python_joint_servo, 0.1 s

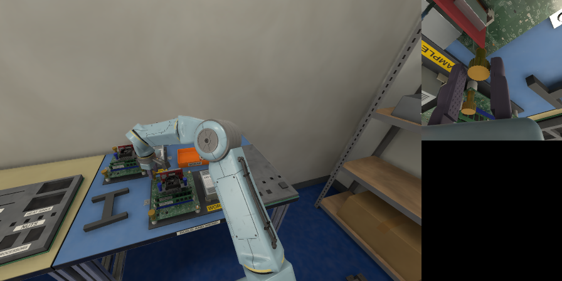R joints -5 40 39 80 -49 82 -40, 562 273 47, 0 0 -100, -90 44 0, 30. Torso joints 387. Camera 26 160 528, 82 -23 -53, -28 -96 0
arm.servo_j([-0.096, 0.692, 0.689, 1.404, -0.857, 1.426, -0.695])
arm.gripper.move(0.030)
torso.move(0.387)

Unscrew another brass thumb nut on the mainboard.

arm.servo_j([-0.164, 0.682, 0.586, 1.375, -0.788, 1.417, -0.276])
